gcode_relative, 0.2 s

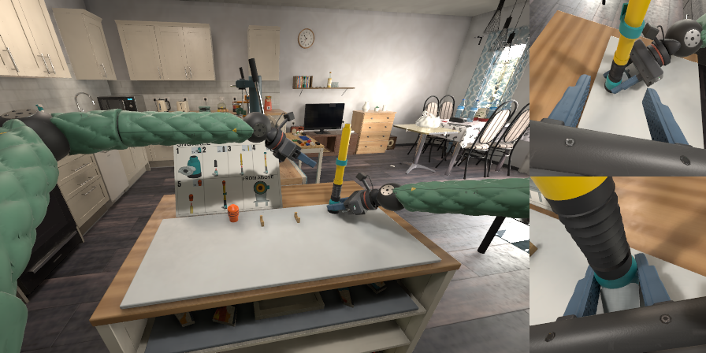R 867 -73 40, 39 77 -50, 89 -45 0, 39. L 811 40 235, 40 -73 -56, -88 -48 -1, 60. Camera 153 22 465, 88 22 -41, 24 -97 0

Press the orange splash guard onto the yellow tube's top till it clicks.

T1 G91 G1 X0.2 Y1.1 Z-0.1 A0.0 B0.0 C0.0 S0.4
T2 G91 G1 X-14.7 Y49.1 Z-17.5 A0.8 B0.5 C-4.7 S59.7
